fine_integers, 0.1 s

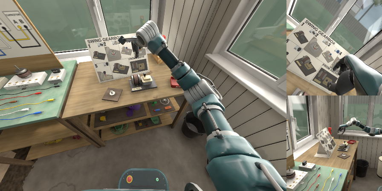R 721 57 979, 31 11 -94, 89 32 33, 22, tips 15 21 124, 15 73 125, 6 43 74, -10 40 66, -21 39 60. Base. Camera 132 -1 1270, 65 1 -76, 1 -100 0
72135,5704,97882,16782,23912,4022,2187,1480,2115,12390,1526,7272,12540,618,4333,7438,-983,3997,6647,-2080,3906,5963,0,0,0

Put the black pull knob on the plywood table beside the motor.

70700,3471,95058,17842,24388,2324,2197,1466,2095,12392,1513,7286,12541,684,4341,7462,-919,4007,6614,-2047,3906,5962,3,2,0
